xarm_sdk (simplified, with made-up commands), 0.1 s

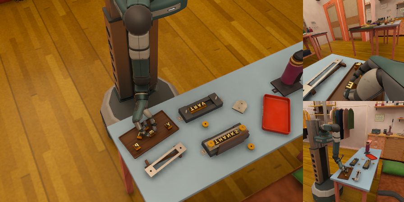R 525 -150 754, 71 29 -64, 38 -93 0, 11, tips 16 29 124, 15 66 125, 7 44 72. Camera 1160 -403 1894, -55 22 -80, 39 92 -1
arm.set_servo_cartesian([525.1, -149.8, 753.5, -179.9, -50.4, 22.1])
arm.set_gripper_position(102)
arm.move_thumb(15.5, 28.5, 124.3)
arm.move_index(15.4, 66.3, 125.1)
arm.move_middle(6.6, 43.7, 72.3)

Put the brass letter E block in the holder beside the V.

arm.set_servo_cartesian([525.7, -149.5, 754.9, -180.1, -43.0, 25.7])
arm.set_gripper_position(93)
arm.move_thumb(15.5, 29.5, 124.3)
arm.move_index(15.2, 67.2, 125.1)
arm.move_middle(6.6, 43.6, 72.8)
